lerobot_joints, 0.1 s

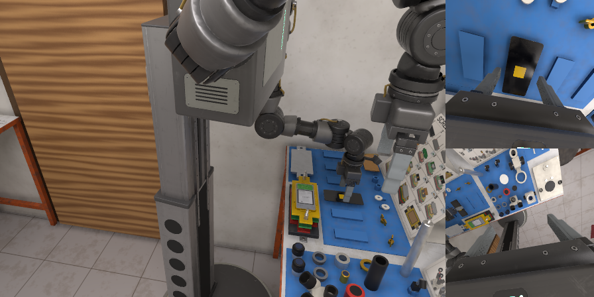R joints 133 34 -123 138 -60 18 -171, 380 -240 481, 0 0 -100, 0 -100 0, 110. L joints -2 -1 10 93 -36 -92 36, 388 264 39, -1 0 -100, 17 -99 0, 77. Torso joints 929. Base. Camera 267 -738 775, -28 80 -53, 94 34 1
{"right_j1.pos": 133.1, "right_j2.pos": 34.4, "right_j3.pos": -123.2, "right_j4.pos": 138.4, "right_j5.pos": -60.1, "right_j6.pos": 18.4, "right_j7.pos": -171.4, "right_grip.pos": 100, "left_j1.pos": -1.6, "left_j2.pos": -1.2, "left_j3.pos": 10.0, "left_j4.pos": 92.8, "left_j5.pos": -35.8, "left_j6.pos": -91.7, "left_j7.pos": 35.7, "left_grip.pos": 70, "t1.pos": 929.4, "forward.pos": 0.0, "left.pos": 0.0, "turn_left.pos": 0.0}

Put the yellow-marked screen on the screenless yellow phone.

{"right_j1.pos": 133.1, "right_j2.pos": 34.6, "right_j3.pos": -123.3, "right_j4.pos": 138.5, "right_j5.pos": -60.1, "right_j6.pos": 18.4, "right_j7.pos": -171.5, "right_grip.pos": 100, "left_j1.pos": -1.7, "left_j2.pos": -0.6, "left_j3.pos": 9.3, "left_j4.pos": 92.2, "left_j5.pos": -35.6, "left_j6.pos": -90.6, "left_j7.pos": 36.0, "left_grip.pos": 70, "t1.pos": 929.5, "forward.pos": 0.0, "left.pos": 0.0, "turn_left.pos": 0.0}
